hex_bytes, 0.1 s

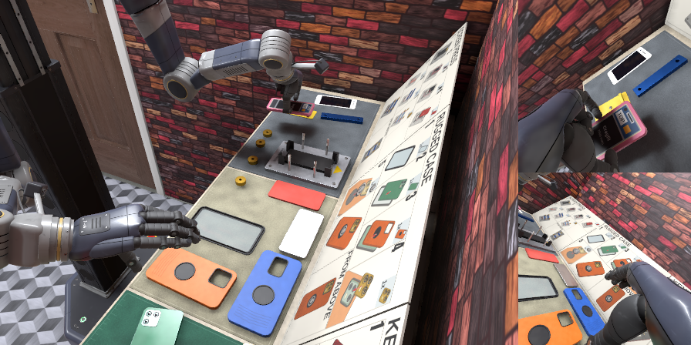R -169 492 391, 51 85 15, 81 -53 24, 96, tips 15 -12 123, 21 106 124, 4 106 125, -13 107 122, -28 104 102. L 73 567 922, 0 100 0, -32 0 -95, 33, tips 15 -14 111, 16 -79 111, 6 -45 64, -10 -43 56, -22 -41 52. Base. Camera 635, -2 66 75, 100 3 0

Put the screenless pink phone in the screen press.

80080080080080080000080080080080080080080080080080080080080080080083C858795800800800D19800800800800800800800800800800800800800800800800800800
